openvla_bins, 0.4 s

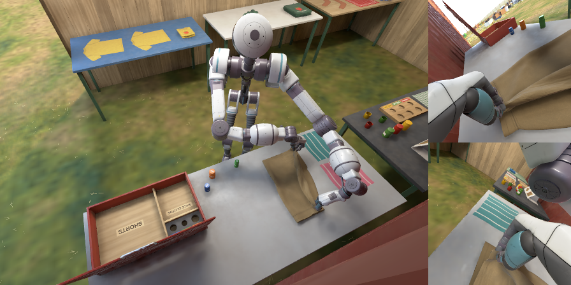R 585 42 1619, -1 62 79, 96 -22 18, 0, tips 17 53 151, 26 68 154, 6 68 154. L 649 385 1367, 0 62 79, 96 -22 17, 0, tips 19 -57 151, 30 -64 154, 4 -67 155. Base. Camera 1369, 0 -62 -78

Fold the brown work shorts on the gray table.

138 139 150 129 129 129 0 128 128 128 128 128 128 128 128 128 136 133 140 128 128 129 0 128 128 128 128 128 128 128 128 128 128 128 128
